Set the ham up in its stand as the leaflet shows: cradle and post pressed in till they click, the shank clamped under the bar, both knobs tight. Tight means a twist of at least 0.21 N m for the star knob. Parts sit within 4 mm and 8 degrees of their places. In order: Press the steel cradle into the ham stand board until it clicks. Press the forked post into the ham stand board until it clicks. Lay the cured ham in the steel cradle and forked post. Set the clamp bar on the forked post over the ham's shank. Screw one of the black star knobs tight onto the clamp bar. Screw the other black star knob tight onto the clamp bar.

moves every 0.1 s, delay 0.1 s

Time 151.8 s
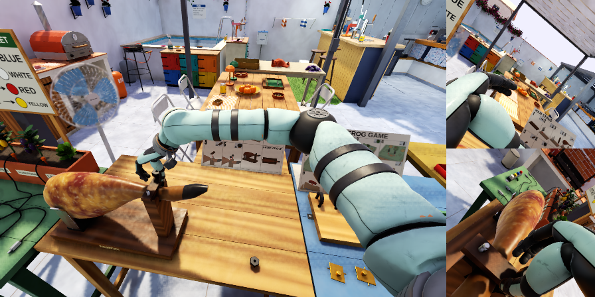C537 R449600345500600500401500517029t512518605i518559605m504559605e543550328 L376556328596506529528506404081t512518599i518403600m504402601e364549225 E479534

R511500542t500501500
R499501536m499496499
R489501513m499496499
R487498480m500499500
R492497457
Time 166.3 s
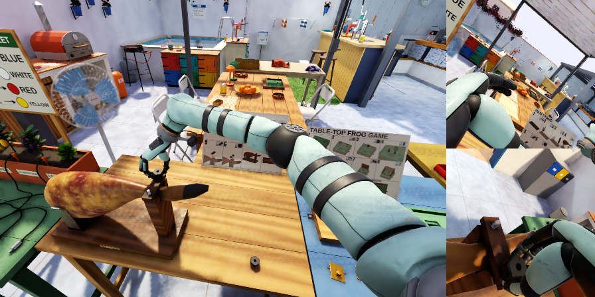C537 R450601351500600500411500455022t512521604i518556605m503556605e533559326 L376557329596506529528506404081t512518599i518403600m504402601e365549225 E479534

Rt507542477
hold
Rt507541479i497474488m501485494
R501498499500501500500t506537482i497477490m501487495
R501498499500507500500t505535484i497479491m501488495e504495501
R501498499500515500500t505532486i496480492
R501498499500518500500t506531488i496482493m501489496
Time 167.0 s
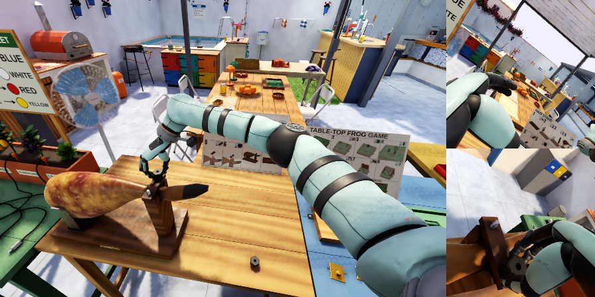C537 R450601350500600500409500459022t512521604i521554605m503556605e534558327 L376557329596506529528506404081t512518599i518403600m504402601e365549225 E479534

R501498500500519500500t507530488
R500498502500520500500i500483493
R500498502500519501500t505529489i499484494
R501498502500512501500
Rt506530488
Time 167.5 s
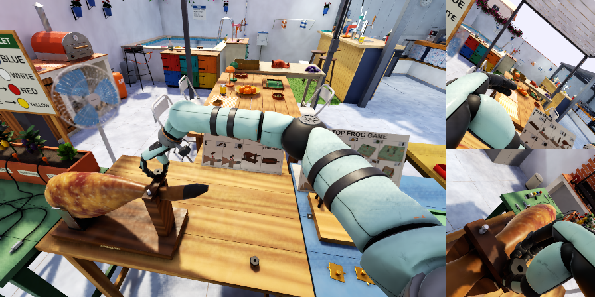C537 R450601350500600500400500493021t512521604i519553605m504557605e541554329 L376557329596506529528506404081t512518599i518403600m504402601e364549226 E479534

hold
hold
R501498502500510500500t508531487i499483493m500487495
R501498502500516500500
R501498502501511500500
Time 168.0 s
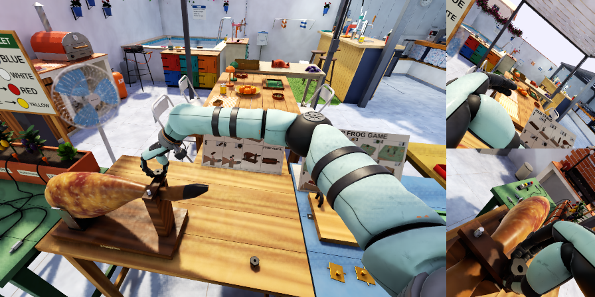C537 R450601350500600499400500505022t510521604i518553605m504557605e542552328 L376557329596506529528506404081t512518599i518403600m504402601e365549226 E479534

R501498502501505500500
hold
hold
R502498502500508500500t510531487
R501498502500513500500e500487499
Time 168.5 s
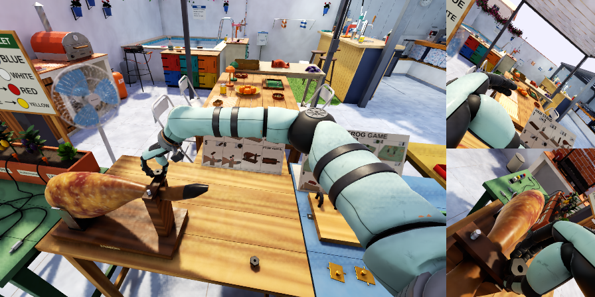C537 R450601350500600500401500513022t510521604i519553605m505557605e543550329 L376557329596506529528506404081t512518599i518403600m504402601e365549226 E479534

R501498502500510500500
R502498502
Rt512531487m499486494
hold
Rt510525492i498488496m499489496
